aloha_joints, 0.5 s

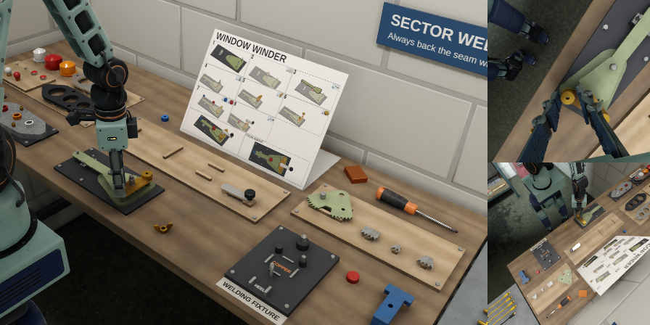R joints -31 26 -17 134 20 22 37, 359 90 61, 0 0 -100, 65 76 0, 31. Torso joints 428. Base. Camera -213 -705 798, 65 50 -58, 63 -77 4
[-0.541, 0.450, -0.303, 2.339, 0.349, 0.388, 0.645, 0.23, 0.428, 0.000, 0.000, 0.000]

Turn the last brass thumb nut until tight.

[-0.262, 0.431, -0.001, 2.339, 0.005, 0.369, -0.219, 0.23, 0.428, 0.000, 0.000, 0.000]
